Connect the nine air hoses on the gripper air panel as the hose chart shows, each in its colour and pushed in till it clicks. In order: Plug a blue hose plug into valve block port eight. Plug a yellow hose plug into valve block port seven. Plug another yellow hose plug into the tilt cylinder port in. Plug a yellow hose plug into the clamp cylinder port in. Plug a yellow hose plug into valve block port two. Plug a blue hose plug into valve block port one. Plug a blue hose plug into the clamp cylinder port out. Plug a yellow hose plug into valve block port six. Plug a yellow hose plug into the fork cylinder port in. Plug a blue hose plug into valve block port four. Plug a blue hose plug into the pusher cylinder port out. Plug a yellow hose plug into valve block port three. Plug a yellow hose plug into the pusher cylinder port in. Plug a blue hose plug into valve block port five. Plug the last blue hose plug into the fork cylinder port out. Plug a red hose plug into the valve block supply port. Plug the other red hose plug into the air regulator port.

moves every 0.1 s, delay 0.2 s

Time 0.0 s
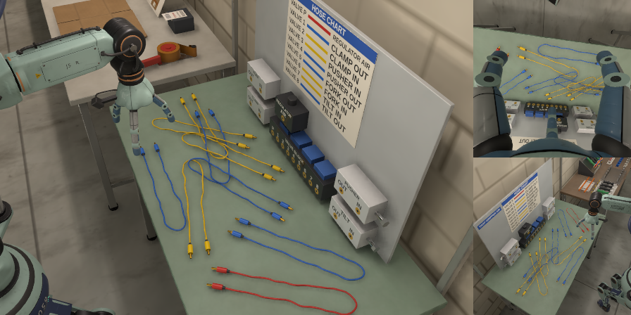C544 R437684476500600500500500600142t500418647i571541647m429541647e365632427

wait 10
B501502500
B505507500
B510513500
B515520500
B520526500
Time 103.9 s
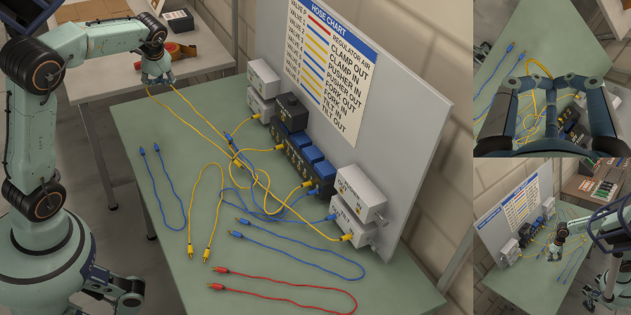C544 R437705559496591541584481550002t500493634i508505634m491503634e388631465

R497498505
R497499505501500500500
R497499506
R497498505
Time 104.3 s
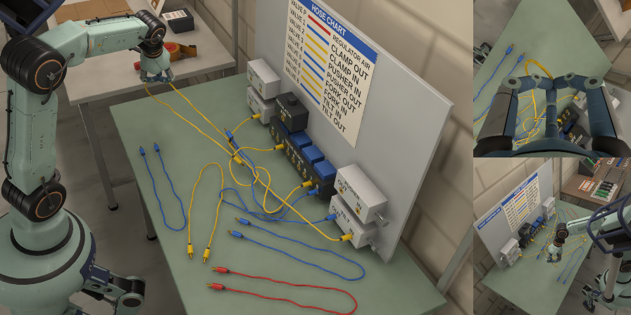C544 R436704561496591541584481550002t500493634i508505634m491503634e388631466

R498498505
R498498505
R498499505
R498499505
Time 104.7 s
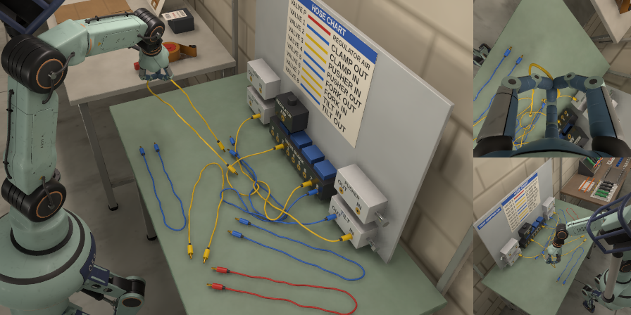C544 R435703564496591541584481550002t500493634i508505634m492504633e389631467

R498499505501500500500
R498499506
R498499505
R498499505
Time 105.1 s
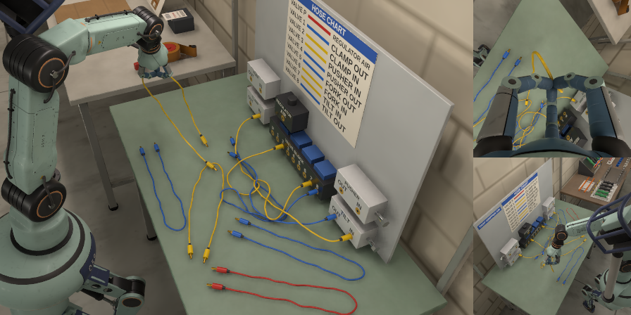C544 R434703566496591542584481550001t500493634i508505634m492504633e389632468

R498499505
R498499506
R498499506
R498499505501500500500
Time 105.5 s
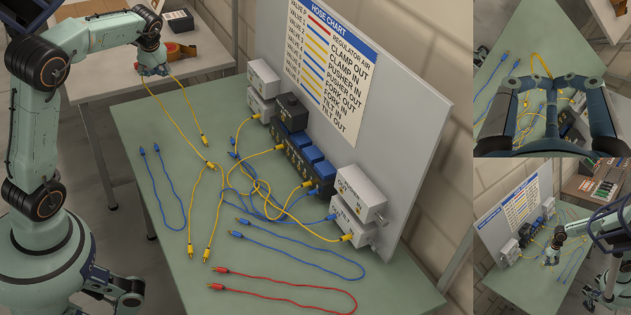C544 R433703569496591542584480550001t500493634i508505634m492504633e389632469

R498499505
R498499505
R499499506
R499499506
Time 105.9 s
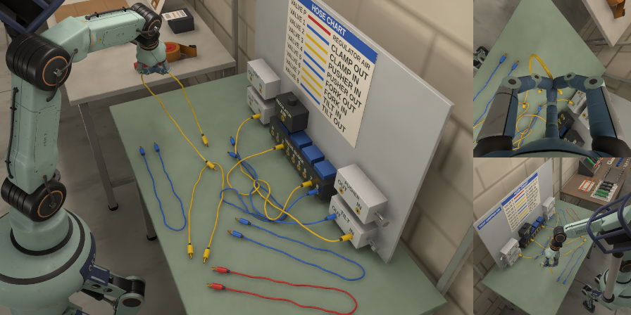C544 R432702571496590543584480550002t500492634i508505634m492504633e390632471

R498500505
R498500504
R499499503
R500499502
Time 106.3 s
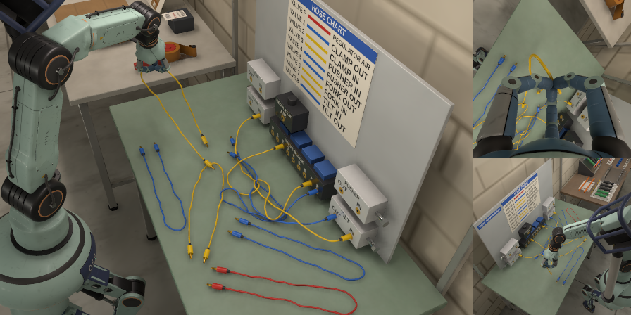C544 R431702573496590543584480550002t500492634i508505634m492504633e390633472

hold
hold
hold
hold
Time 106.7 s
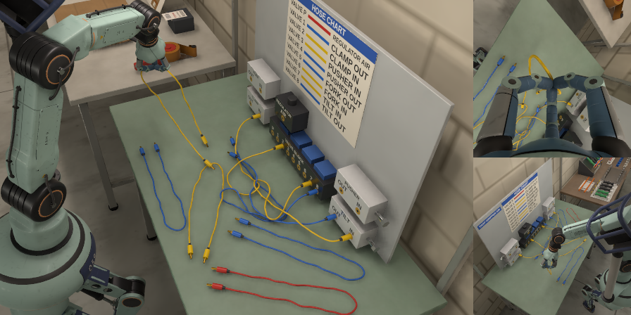C544 R431702574496590543584480550002t500492634i508505634m492504633e390633473

R508506501501500500500
R516513502502500500500
R517519506502500500500
R512523511502500500500
